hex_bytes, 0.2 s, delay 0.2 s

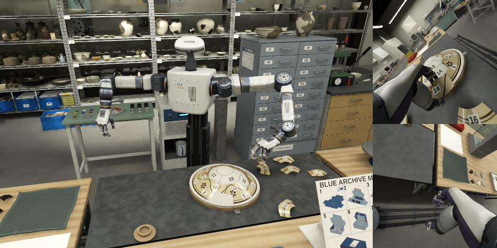R -458 636 1375, 11 94 33, -31 35 -89, 49, tips 15 15 124, 24 79 125, 6 79 125, -10 40 66, -22 39 59. L 381 735 1203, -26 96 -12, 92 29 26, 48, tips 15 -13 125, 24 -79 126, 7 -73 125, -10 -42 56, -22 -42 51. Base. Camera 849, -1 40 92, 100 2 0

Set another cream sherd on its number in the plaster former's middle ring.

8008008008008008007E18008008008008008008008008008008008008008008007B86468A18AD7AF707A62800800800800800800800800800800800800800800800800800800
